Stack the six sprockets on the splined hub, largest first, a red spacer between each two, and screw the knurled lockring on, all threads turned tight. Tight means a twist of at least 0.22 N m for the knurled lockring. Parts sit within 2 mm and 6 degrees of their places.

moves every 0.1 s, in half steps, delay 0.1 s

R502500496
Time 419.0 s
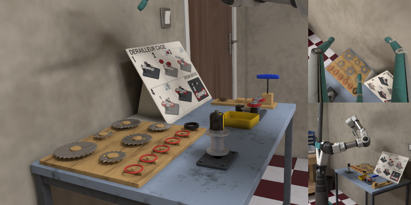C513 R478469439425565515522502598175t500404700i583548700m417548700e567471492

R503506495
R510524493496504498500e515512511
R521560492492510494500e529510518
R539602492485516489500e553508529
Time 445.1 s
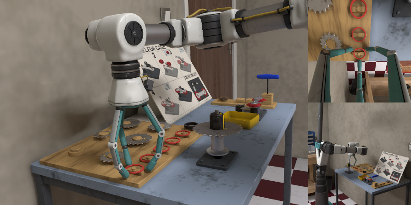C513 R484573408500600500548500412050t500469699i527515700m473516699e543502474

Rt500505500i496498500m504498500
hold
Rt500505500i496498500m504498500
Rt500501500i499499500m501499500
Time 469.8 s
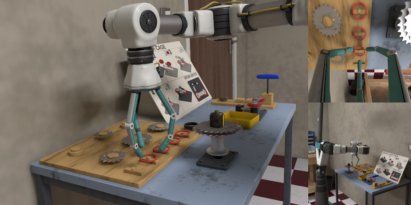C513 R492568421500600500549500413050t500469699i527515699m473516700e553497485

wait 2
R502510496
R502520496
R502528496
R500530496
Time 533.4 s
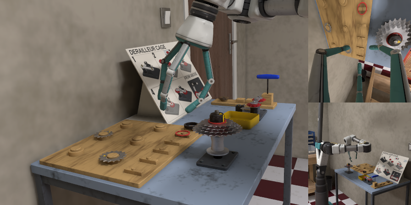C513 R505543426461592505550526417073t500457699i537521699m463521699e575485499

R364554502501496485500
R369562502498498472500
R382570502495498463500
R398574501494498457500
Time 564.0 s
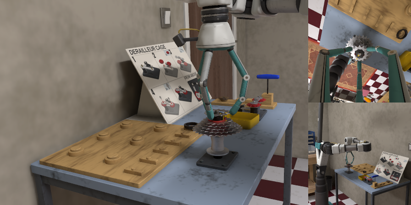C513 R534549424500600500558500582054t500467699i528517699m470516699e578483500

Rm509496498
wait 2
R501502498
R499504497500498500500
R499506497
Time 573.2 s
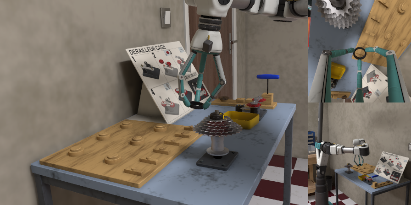C513 R527551458481598509421480558041t500474699i524514699m477513699e609486507

R520456392506452492500
R518462391503454484500
R515472397499454479500
R513482407496456476500
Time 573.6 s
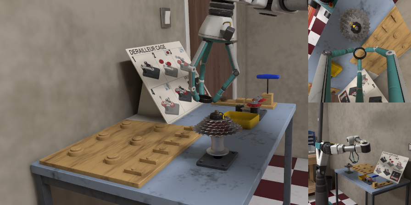C513 R530544444481598509410479538041t500474699i524514699m477513699e597480505

R511496419496456476500
R511510434495456478500
R507524452494454480500e460522490
R503532470494454484500
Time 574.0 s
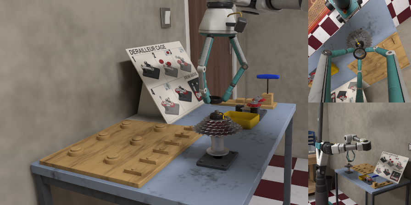C513 R533542428493600504401493512041t500474699i524514699m477513699e582479501

R502532486496460489500
R501526494498470495500
R502516496498482499500
hold
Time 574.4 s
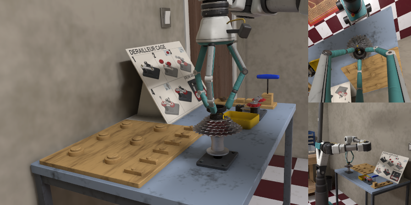C513 R534546425500600500401500489041t500474699i524514699m477513699e578482500

R502504496
hold
Rm514493496
hold
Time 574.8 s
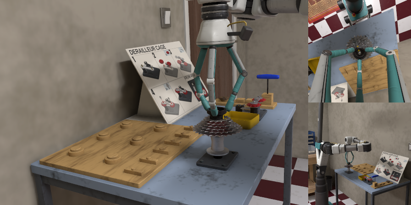C513 R534547425500600500401500486041t500474699i524514699m477513699e579483500

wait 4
R500502496
R500504496
R500508496
R502510496
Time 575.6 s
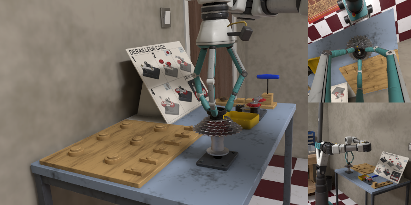C513 R534547424500600500401500486041t500474699i524514699m477514699e578483500

R502510496
hold
R502506496
hold
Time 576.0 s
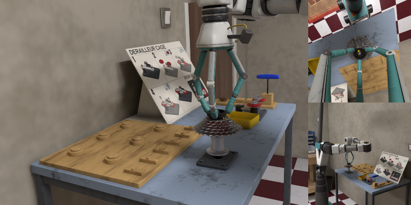C513 R534549424500600500401500486041t500474699i524514699m477514699e578484500

R500504496
hold
hold
hold
R500502496500534500500i486493496m514492496
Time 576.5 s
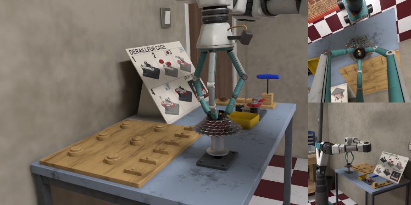C513 R534549424500600500401500486041t500474699i524513699m477514699e578484500

R500502496500572500500
R500502496500610500500e508492502
R500502496500630500500
R500502496500640500500
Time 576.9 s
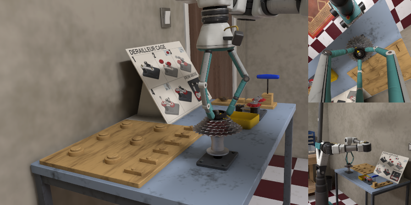C513 R534549424500600500403500523041t500474699i524513699m477514699e578484500

R500502496500644500500
R499502497500646500500e508494502
R499502497500648500500
R501502498500648500500
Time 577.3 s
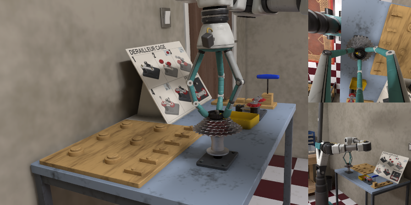C513 R534549424500600500439500579041t500474699i524513699m477514699e579482500

R501502498500648500500i485494496m513491496e512492503
R501502498500646500500
R501502498500646500500
R502502496500646500500e510490502
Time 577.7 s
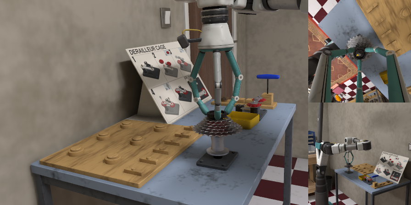C513 R534549424500600500524500597041t500474699i523513699m476513699e579479500

R502502496500648500500
R502502496500648500500
R502502496500648500500e510488502
R502502496500648500500
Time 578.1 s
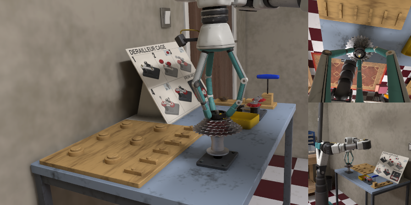C513 R534549424500600500586500551041t500474699i523514699m476513699e580477500

R502502496500648500500
R502502496500646500500
R502502496500646500500e508490502
R502502496500646500500t500510498i487493497m514493496
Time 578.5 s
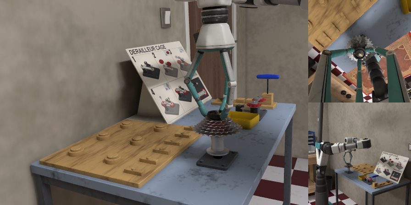C513 R534549424500600500597500474041t500474699i523514699m476513699e580474500

R502502496500648500500
R502502496500648500500
R502502496500646500500e504486500
R502502496500638500500
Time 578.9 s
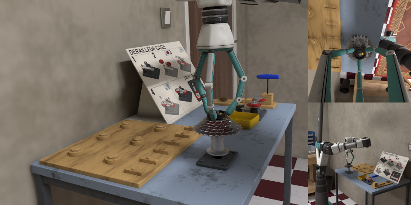C513 R534549425499600500557500418041t500474699i524513699m477513699e581471499

R502502496500624500500
R502502496500588500500
hold
hold
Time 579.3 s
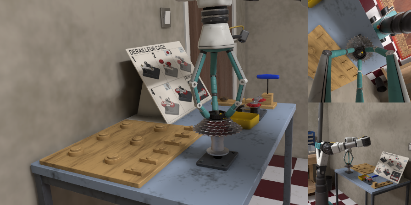C513 R534549425500600500488500401041t500474699i524513699m477514699e581469499

hold
hold
Ri486494496m514491496
Rt500505499i493497498m507496498
Rt500499500i500499500m500500501
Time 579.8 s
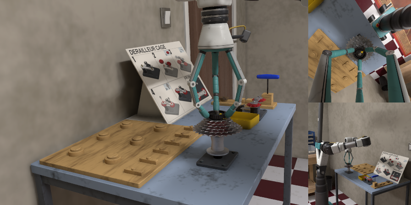C513 R534549425500600500484500401041t500474699i524513699m477513699e581468499

Ri501500500m499501500
Rt500498500i501501500m499501500
Rt500498500i502501500m499501499
Rt500497500i502501500m498501500
R500502496i502501500m498501500
hold
R500502496500492500500t500499500
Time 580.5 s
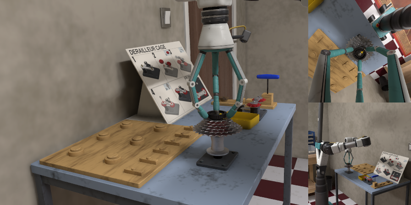C513 R534550425500600500484500401049t500469699i527515699m473515700e581468499

R500504496500478500500
R500504496500454500500
R500502496500428500500
R500502496500402500500e504520506
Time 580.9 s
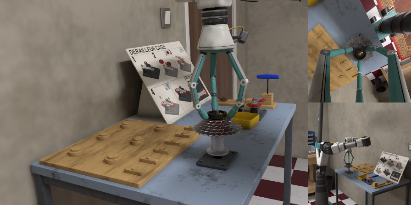C513 R534550424500600500498500400050t500469699i527515699m473516700e581469499

R502500496500380500500
R502502496500368500500
R502502496500360500500e504524506
R502502496500358500500
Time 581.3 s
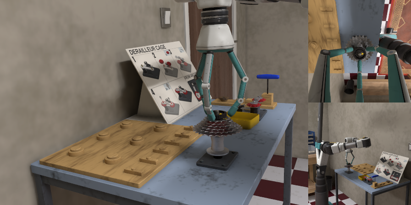C513 R534550424500600500557500418050t500469699i527515699m473516700e580471499

R500500496502358501500
R500500496502358501500e500522504
R500500496502358501500
R502502496500358500500
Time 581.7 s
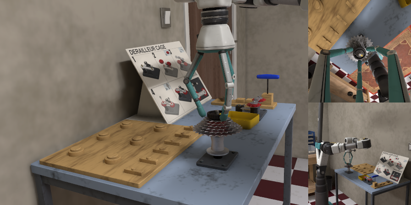C513 R534550424500600500598500481050t500469699i527515699m473516700e580474499

R502500496500358500500e505520504
R502500496500356500500
R502500496500356500500
R502502496500356500500e504518502
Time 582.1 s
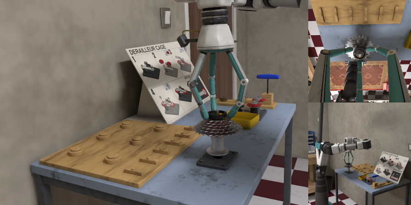C513 R534550424500600500588500547050t500469699i527515699m473516700e579476500

R501502498500358500500
R500502496500358500500
R500502496500358500500
R500502496500358500500
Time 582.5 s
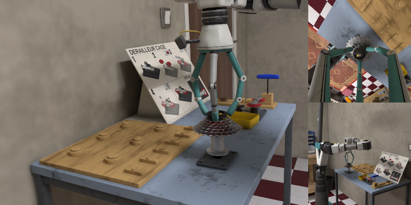C513 R534550424500600500521500598050t500469699i527515699m473516700e579479500

R499500497502358501500e503518504
R502500496502356501500
R502500496500356500500
R502500496500356500500e505518503
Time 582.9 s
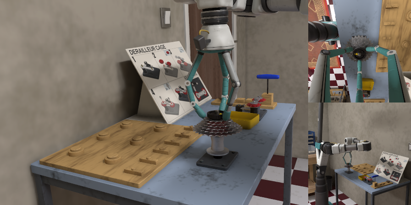C513 R534550424500600500446500584050t500469699i527515699m473516700e579481500

R502500496501358498500
R502502496500358500500
R500502496500358500500e504518502
R500502496500362500500
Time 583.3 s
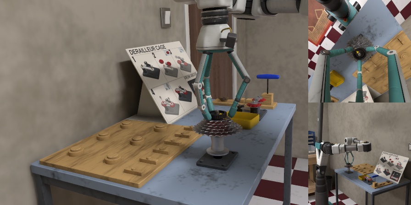C513 R534550424500600500403500523050t500469699i527515699m473516700e578483500

R502500496500370500500
R502500496500396500500
R502500496500434500500
hold
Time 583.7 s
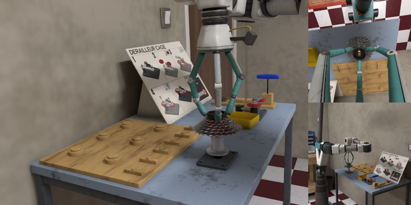C513 R534550424500600500407500462050t500469699i527515699m473516700e578485500

hold
R500502496t500505500i496498500m504497500
hold
Ri496498500m504498500
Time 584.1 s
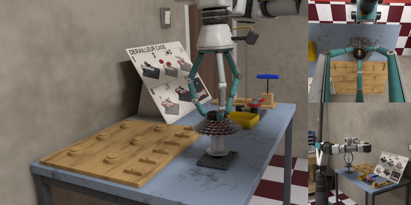C513 R534550424500600500414500450046t500471699i526515699m475514699e578486500

Rt500499500i496498500m501500500
Rt500505499i494497499m506497499
Rt500513497i486492496m516491496
Rt500520494i478487492m524486491
Rt500520494i476486491m525486491
R500500496502520501500
R500500496502552501500m524485491e507494503
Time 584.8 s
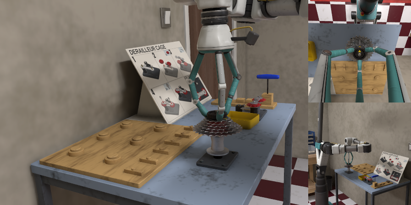C513 R534550424500600500413500450040t500474699i523513699m477513699e578486500

R500500496500590500500m523485491
R500500496500620500500i476488491
R502500496500636500500
R500500496500644500500e511492505
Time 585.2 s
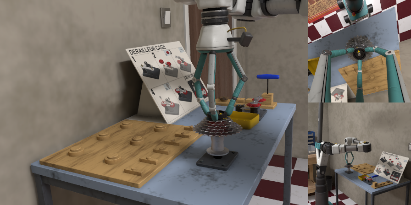C513 R534550424500600500400500495040t500474699i523512699m478513699e578484500

R500500496500646500500
R500500496500648500500
R502500496500648500500e510492502
R502500496500648500500
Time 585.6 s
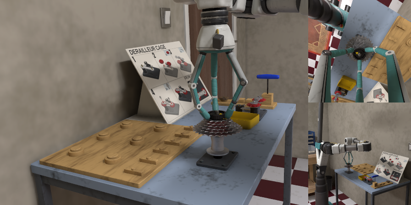C513 R534550424500600500426500567040t500474699i523513699m477513699e578482500

R502500496500646500500
R502500496500646500500i476488492m523484491e512490503
R502500496500648500500
R500500496502648501500
